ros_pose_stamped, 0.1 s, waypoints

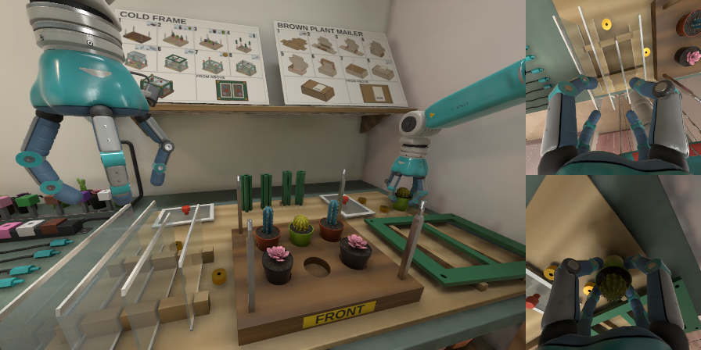R 546 -541 889, 0 0 -100, -100 -6 0, 42, tips 0 -28 123, 28 0 123, 0 27 123, -27 0 123. L 392 98 1040, 0 0 -100, 48 -88 0, 61, tips 0 38 123, 37 0 123, 0 -37 123, -37 0 123. Base. Camera 168 -21 1109, 93 -22 -29, -23 -97 0
right_pose: {position: {x: 0.5458, y: -0.5407, z: 0.8890}, orientation: {x: -0.727, y: 0.686, z: -0.001, w: 0.001}}
right_gripper: {position: 0.0418}
right_thumb: {thumb_x: 0.0000, thumb_y: -0.0277, thumb_z: 0.1234}
right_index: {index_x: 0.0281, index_y: 0.0000, index_z: 0.1232}
right_middle: {middle_x: 0.0000, middle_y: 0.0275, middle_z: 0.1234}
right_ring: {ring_x: -0.0275, ring_y: 0.0000, ring_z: 0.1234}
left_pose: {position: {x: 0.3923, y: 0.0980, z: 1.0398}, orientation: {x: -0.969, y: -0.247, z: 0.002, w: 0.001}}
left_gripper: {position: 0.0613}
left_thumb: {thumb_x: 0.0000, thumb_y: 0.0376, thumb_z: 0.1231}
left_index: {index_x: 0.0374, index_y: 0.0000, index_z: 0.1235}
left_middle: {middle_x: 0.0000, middle_y: -0.0371, middle_z: 0.1233}
left_ring: {ring_x: -0.0370, ring_y: 0.0000, ring_z: 0.1231}
base: {forward: 0.0000, left: 0.0000, turn_left: 0.000}

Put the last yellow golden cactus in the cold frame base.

right_pose: {position: {x: 0.5458, y: -0.5401, z: 0.8892}, orientation: {x: -0.729, y: 0.684, z: -0.002, w: 0.000}}
right_gripper: {position: 0.0258}
right_thumb: {thumb_x: 0.0000, thumb_y: -0.0187, thumb_z: 0.1194}
right_index: {index_x: 0.0131, index_y: 0.0000, index_z: 0.1177}
right_middle: {middle_x: 0.0000, middle_y: 0.0139, middle_z: 0.1179}
right_ring: {ring_x: -0.0127, ring_y: 0.0000, ring_z: 0.1175}
left_pose: {position: {x: 0.3923, y: 0.0979, z: 1.0398}, orientation: {x: -0.969, y: -0.248, z: -0.001, w: 0.002}}
left_gripper: {position: 0.0624}
left_thumb: {thumb_x: 0.0000, thumb_y: 0.0385, thumb_z: 0.1231}
left_index: {index_x: 0.0385, index_y: 0.0000, index_z: 0.1234}
left_middle: {middle_x: 0.0000, middle_y: -0.0381, middle_z: 0.1232}
left_ring: {ring_x: -0.0381, ring_y: 0.0000, ring_z: 0.1230}
base: {forward: 0.0002, left: 0.0000, turn_left: -0.001}
